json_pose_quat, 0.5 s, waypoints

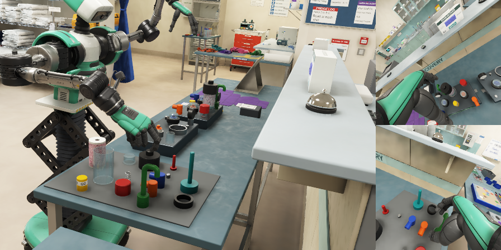R 519 -551 177, 8 33 -94, 99 -12 4, 48, tips 15 15 125, 24 78 125, 7 78 125, -10 40 66, -21 40 59. L 426 252 447, 0 0 -100, -100 0 0, 96, tips 15 12 123, 21 -106 124, 4 -106 125, -13 -107 122, -28 -104 102. Base. Camera 818 -1459 575, -18 93 -33, 97 21 8
{"right": {"position": [0.519, -0.551, 0.177], "rotation": [0.099, -0.735, -0.656, -0.140], "gripper": 0.048, "thumb": [0.015, 0.015, 0.125], "index": [0.024, 0.078, 0.125], "middle": [0.007, 0.078, 0.125], "ring": [-0.010, 0.040, 0.066], "little": [-0.021, 0.040, 0.059]}, "left": {"position": [0.426, 0.252, 0.447], "rotation": [0.002, -0.708, 0.706, 0.001], "gripper": 0.096, "thumb": [0.015, 0.012, 0.123], "index": [0.021, -0.106, 0.124], "middle": [0.004, -0.106, 0.125], "ring": [-0.013, -0.107, 0.122], "little": [-0.028, -0.104, 0.102]}, "base": [0.000, 0.000, 0.000]}

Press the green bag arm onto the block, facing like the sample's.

{"right": {"position": [0.531, -0.615, 0.140], "rotation": [0.123, -0.762, -0.617, -0.155], "index": [0.023, 0.079, 0.125]}}
